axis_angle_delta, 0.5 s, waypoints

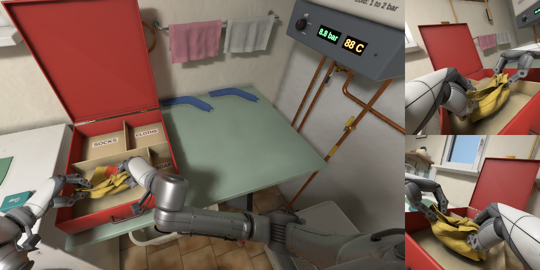R 509 173 93, 26 54 -80, 81 33 49, 3, tips 18 46 132, 24 65 136, 6 65 135, -11 61 131. L 487 291 99, 37 -45 -81, -86 15 -48, 0, tips 18 -46 133, 26 -61 135, 7 -61 135, -11 -55 131. Base. Head -12 46. Camera 132 -14 647, 68 -14 -72, -20 -98 0

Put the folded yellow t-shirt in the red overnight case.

right position: -0.8 -0.2 0.1; rotation: 0.12 0.99 0.02 0.8; gripper: 0.0; thumb: 0.2 2.2 -1.0; index: -0.1 -1.8 -0.7; middle: 0.0 -0.9 -0.4; ring: 0.0 -0.3 -0.1
left position: -0.8 -0.2 0.2; rotation: 0.09 0.99 0.08 0.8; thumb: 0.3 -2.5 -1.2; index: -0.4 1.7 -0.7; middle: 0.0 0.9 -0.5; ring: 0.0 0.0 0.0
base: 0.0 0.0 0.0
